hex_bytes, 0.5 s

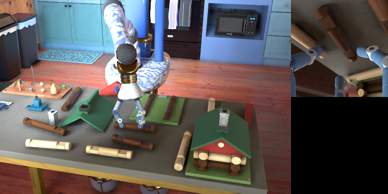R -44 615 1036, 9 96 -28, 99 -6 13, 68, tips 0 -42 147, 37 21 147, -37 21 147. Base. Camera 710, 0 44 90, 100 0 0

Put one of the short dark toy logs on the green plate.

7F97BE8F6800800800849800800800800800800800800800800800800
